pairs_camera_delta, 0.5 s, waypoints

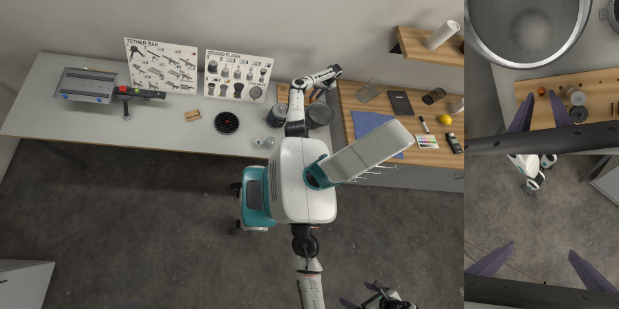R 526 593 884, -12 35 93, 91 -33 24, 128. L 574 -401 1460, -13 35 93, -99 -8 -10, 35. Base. Camera 1218, 12 -35 -93

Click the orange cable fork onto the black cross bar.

R: position x=+0 y=+0 z=+0 | L: position x=-4 y=+13 z=+38 rotation rx=+0.1 ry=+0.2 rz=+0.1
